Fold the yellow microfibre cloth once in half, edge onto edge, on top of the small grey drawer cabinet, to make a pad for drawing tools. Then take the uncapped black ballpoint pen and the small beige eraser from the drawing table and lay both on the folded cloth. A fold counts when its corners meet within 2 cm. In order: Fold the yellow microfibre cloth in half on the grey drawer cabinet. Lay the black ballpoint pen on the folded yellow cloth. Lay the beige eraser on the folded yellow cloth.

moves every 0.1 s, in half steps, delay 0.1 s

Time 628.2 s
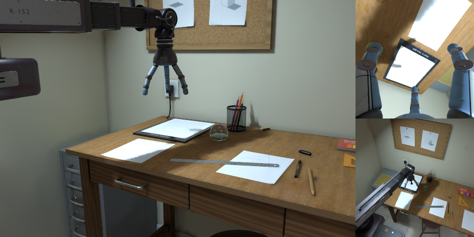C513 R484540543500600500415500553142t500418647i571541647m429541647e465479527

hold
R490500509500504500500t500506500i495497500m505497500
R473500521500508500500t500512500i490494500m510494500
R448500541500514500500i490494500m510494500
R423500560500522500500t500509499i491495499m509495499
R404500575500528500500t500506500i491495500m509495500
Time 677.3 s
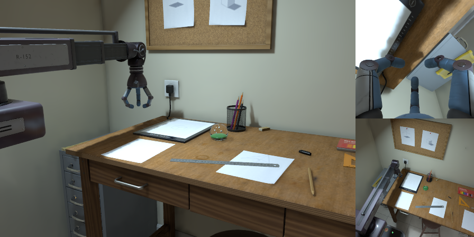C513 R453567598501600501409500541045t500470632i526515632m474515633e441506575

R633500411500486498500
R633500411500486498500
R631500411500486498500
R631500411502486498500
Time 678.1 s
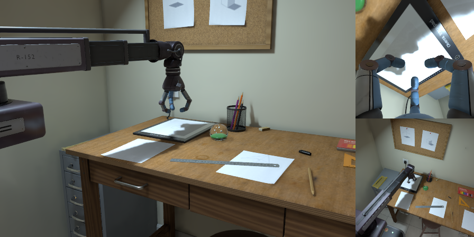C513 R493567571501600502404501528045t500470632i526515632m474515633e475506552

R640500422502486496500
R642500428502486498500
R645500434502486498500
R647500442502486498500
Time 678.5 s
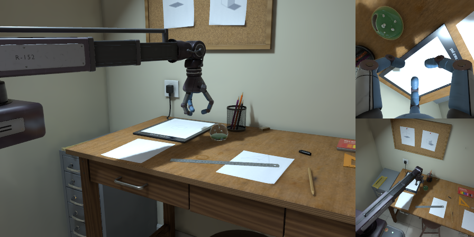C513 R514567560503600504402502520045t500470632i526515632m474515633e493506542

R649500448502488496500
R652500458502488496500
R655500468502490496500
R657500480502488498500
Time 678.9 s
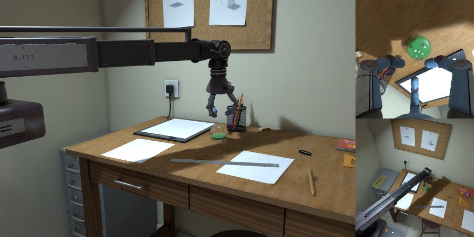C513 R537567551503600505401503513045t500470632i526515632m474515633e513506535

R660500489502488498500
R657500510502490498500
R652500530502492498500
R636500563
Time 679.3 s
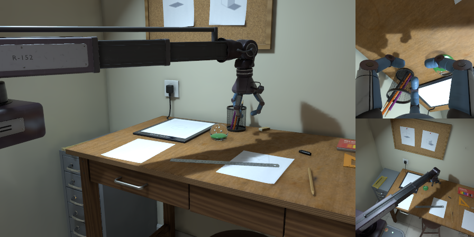C513 R560567549504600507400503507045t500470632i526515632m474515633e536506533

R617500590
R590500609
R566500615
R545500600
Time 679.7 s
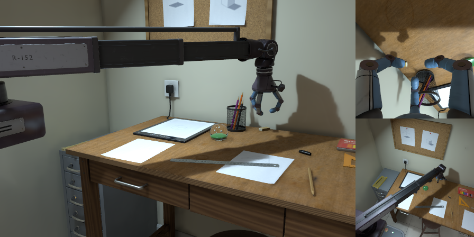C513 R579567560504600507400504505045t500470632i526515632m474515633e555506544

R528500581
R517500549
hold
R503500510
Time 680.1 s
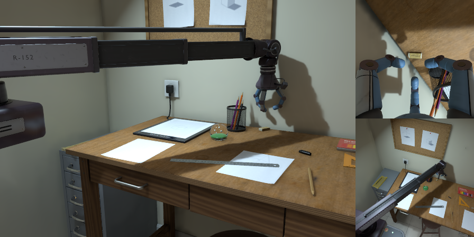C513 R585567574504600507400504505045t500470632i526515632m474515633e561506556

hold
hold
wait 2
R500508500e500508500
R500524500e500524500
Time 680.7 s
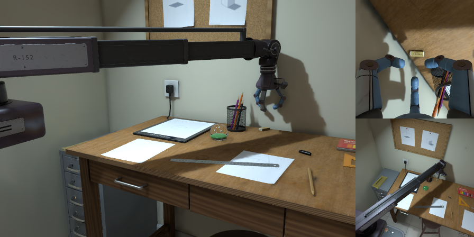C513 R586567575505600507400504505045t500470632i526515632m474515633e561506558

R500544500e500542500
R500562500e500556500
R500576500e502562502
R500576500e500564502
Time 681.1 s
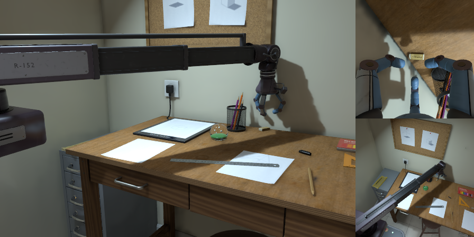C513 R586573575504600507400504505045t500470632i526515632m474515633e561510558

R500578500e500564502
R500578500e500564500
R500572500e500564500
R500560500e498560498
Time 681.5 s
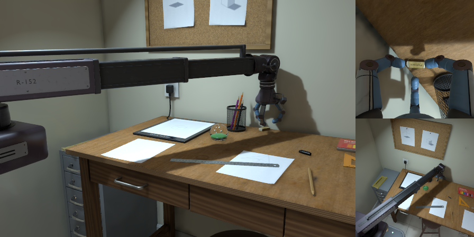C513 R586584575504600507400504505045t500470632i526515632m474515633e562523558

hold
hold
R500506500
hold
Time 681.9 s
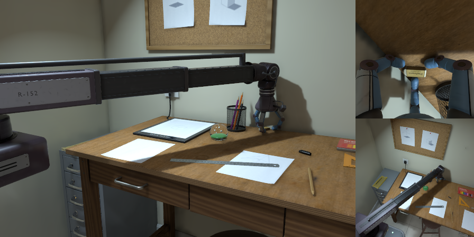C513 R586589575505600507400504505045t500470632i526515632m474515633e561528558

hold
Rt500503500i497498501m504497500
hold
Rt500504500i496498501m504497500
Rt500505500i496498500m504498500
Ri496498500m505498500
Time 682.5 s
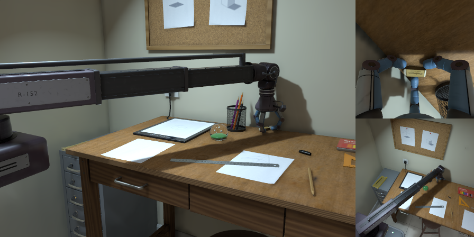C513 R586589575504600507400504505037t500473632i523513632m477513633e562528558

Rt500504500i496498500m505498500
Rt500503500i496498500m504498500
Rt500499500i500499500m501499499
Rt500500498i498499498m504498497
